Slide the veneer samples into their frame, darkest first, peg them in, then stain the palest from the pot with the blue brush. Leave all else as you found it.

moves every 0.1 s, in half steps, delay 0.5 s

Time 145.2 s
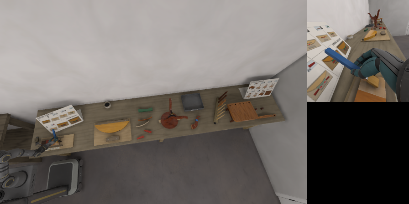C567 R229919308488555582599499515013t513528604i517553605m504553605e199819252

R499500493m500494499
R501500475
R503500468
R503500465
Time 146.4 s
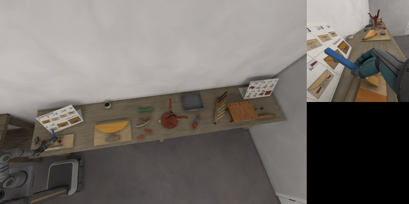C567 R228919306488555582599499515013t513528604i517553605m504553605e199819252

R495500537
R494498538
R494500538
R494500538
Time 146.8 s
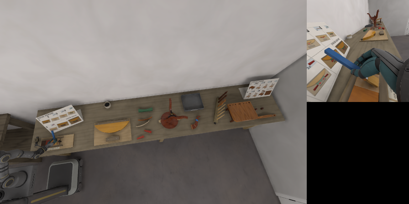C567 R228919303488555582599499515013t513528604i517553605m503553606e199819251

R495500534
R496498522
R500500506
R505500488
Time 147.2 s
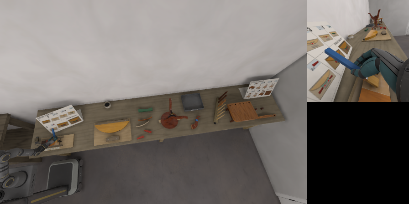C567 R227919310488555582599499515013t513528604i517553605m503553606e198819252

R508500474
R507498466
R508500464
R508500464
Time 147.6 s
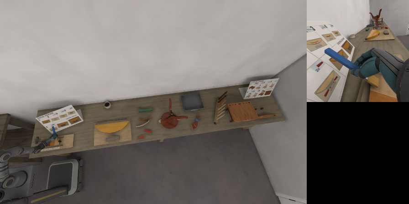C567 R226919315488555582599499515013t513528604i517553605m503553606e197820253

R509500465m500493497
R506500465
R507498466
R505480476
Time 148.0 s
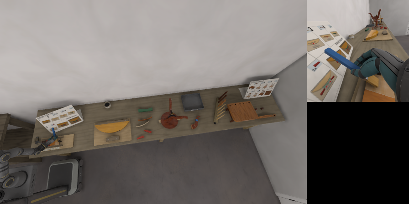C567 R227919311488555582599499515013t513528604i517553605m503553606e198820252

R506462489499500501500
R512454505490500498500
R523458514482500498500
R532466520475500496500
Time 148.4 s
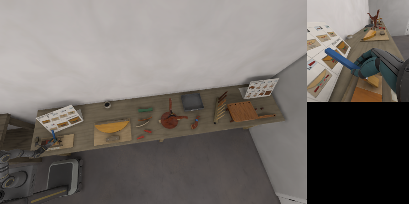C567 R229919304488555582599499515013t513528604i517553605m503553605e199819251

R532474520475500496500
R521484514
R508492506493500498500
hold
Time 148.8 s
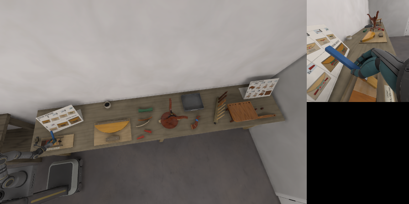C567 R231913302488558580599499515013t513528604i517553605m503553605e199813246

hold
hold
R472498496497502500500t501517494
R438494488t501516495i500490496m501494497
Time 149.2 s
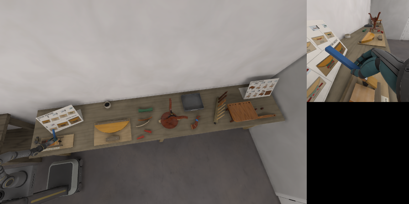C567 R235909305490568572599499515013t513528604i517553605m503553605e197808240

R403492485494502500500
R383492484493504498500t501514496i500491497
R373492485490504498500m500495498
R370492488489504499500i500492498
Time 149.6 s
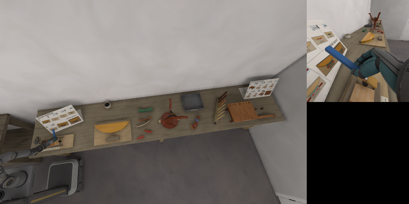C567 R235909305490569572599499515013t513528604i517553605m503553605e196807240

R370494496487504498500
R371498503486506499500
R372502516483506499500
R377508528480506499500
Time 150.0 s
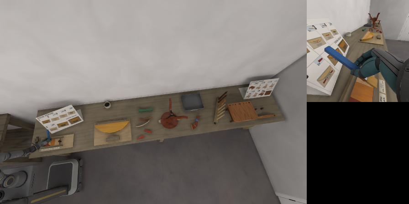C567 R217908302492571570599499513013t512527605i517552604m504553605e188804237

R390518551476506497500
R408530575472508499500
R437542597470508500500
R462550610470508500500
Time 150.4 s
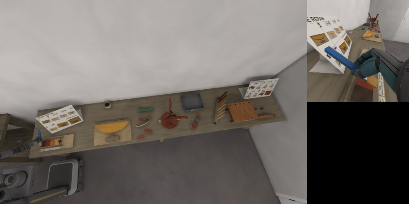C567 R193907301495577564599498510013t512527605i517553605m504553605e178803233

R487554617470508500500
R504558618473508500500
R517562614476506500500
R522564602480504502500
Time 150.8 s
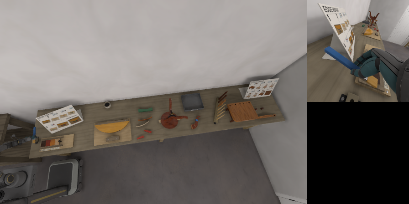C567 R173911311499586551600498506013t512527605i517553605m504553605e171808240

R519564572486504502500
R516562542493502501500
R510540518
R507518507
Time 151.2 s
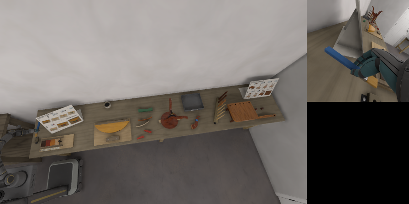C567 R170922331502594534600498501013t512527605i517553605m504553605e169826256

hold
hold
hold
hold
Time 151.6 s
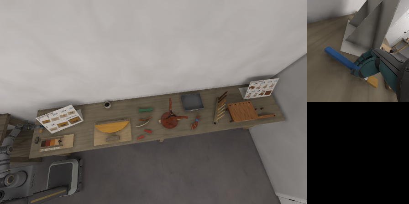C567 R172934343501597524600499499013t512527605i517553605m504553605e170849265

hold
hold
R503498500
hold
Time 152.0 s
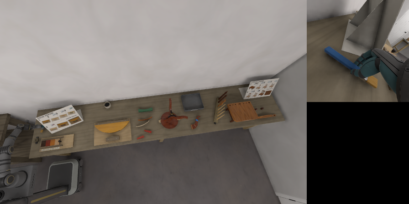C567 R173935344501597525600499499013t512527605i517553605m504553605e170852266

hold
hold
R501510499
R501520499503500500500
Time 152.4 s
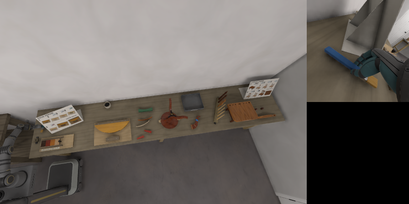C567 R173935344501597525600499499013t512527605i517553605m504553605e170852266

R501518499
R500508500
hold
hold
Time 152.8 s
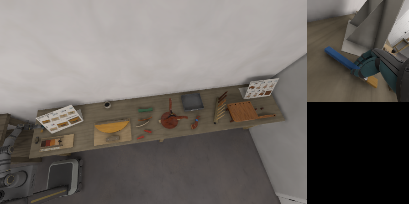C567 R173935344502597525600499499013t512527605i517553605m504553605e170852266

Rt502514495m500496498
Rt502511497i500494498m500497499
Rt501504499i500498499m500499499
Rt500499500i500501500m500501500
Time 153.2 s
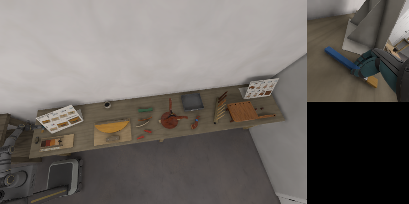C567 R173938344502596526600499499013t512527605i517553605m504553605e170853266

R503496500t499498500i500501500
R503490500i500502500m500502500
R501472499t500498500i500502500m500502500
R500452494501500499500t500493500i500506500m500506500
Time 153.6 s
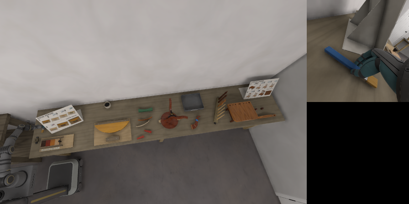C567 R173938344502596526600499499013t513527605i517553605m503553605e170854266

R501434477510502499500t500488499i500511500m500511500
R504424456518502500500t500484499i500516500m500515500
R506416435524500500500t500483499i500518500m500518500
R508414423527500500500t500485500i500515500m500514500
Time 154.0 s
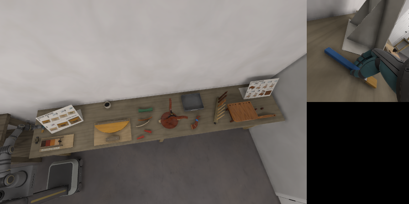C567 R173937344502596526600499499018t512525605i517555605m503555605e170853266

R509424427527500500500i500507500m500508500e492394432
R507440439521500500500
R505464466513502499500
hold
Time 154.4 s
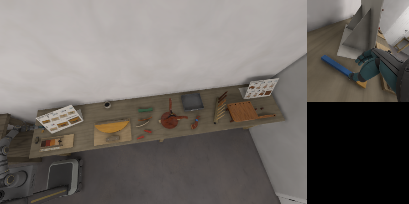C567 R173925339502594534600498498042t512512604i517568605m503567605e171840263

R501498499
hold
hold
hold
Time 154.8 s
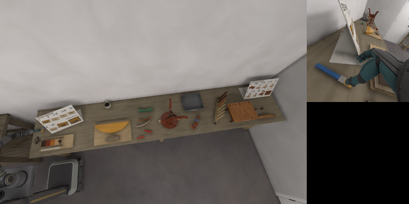C567 R175911327502587548600499499065t512500604i517578605m503578605e171819251

hold
hold
hold
hold
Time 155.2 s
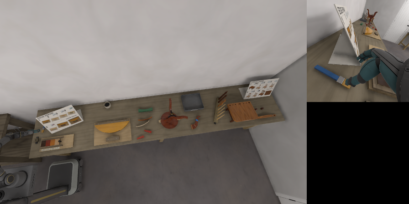C567 R175910326502587549600499498065t512500604i517578605m503578605e170817250

hold
hold
hold
hold
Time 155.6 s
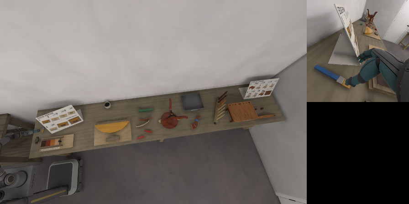C567 R175910326502587549600498498065t512500604i517578605m503578605e170817250

hold
hold
hold
hold
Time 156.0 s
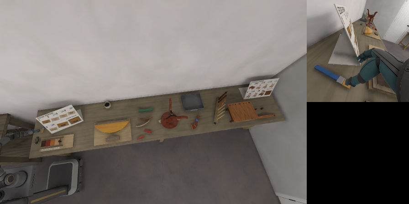C567 R175910326502587549600498498065t512500604i517578605m503578605e170817250

hold
hold
hold
hold
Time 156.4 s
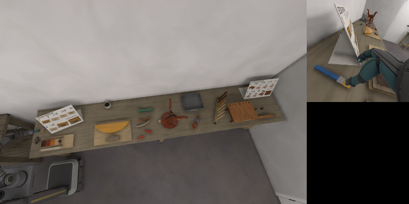C567 R175910326502587549600498498065t512500604i517578605m503578605e170817250

done
